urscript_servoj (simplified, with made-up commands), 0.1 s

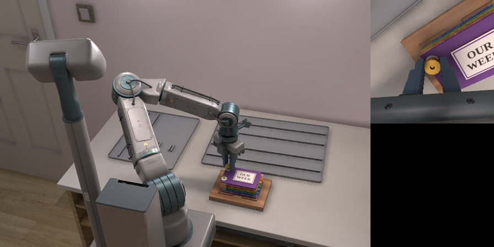R joints -44 62 -87 131 70 71 127, 407 -116 96, 0 1 -100, -49 -87 -1, 21. Torso joints 499. Base. Camera -898 -452 1285, 75 28 -59, 31 -95 -6
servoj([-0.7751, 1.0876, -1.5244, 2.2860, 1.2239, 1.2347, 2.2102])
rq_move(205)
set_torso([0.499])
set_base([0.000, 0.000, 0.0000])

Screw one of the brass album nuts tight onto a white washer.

servoj([-0.7800, 1.1734, -1.5686, 2.2861, 1.2711, 1.3250, 2.6263])
rq_move(233)
set_torso([0.498])
set_base([0.000, 0.000, 0.0001])
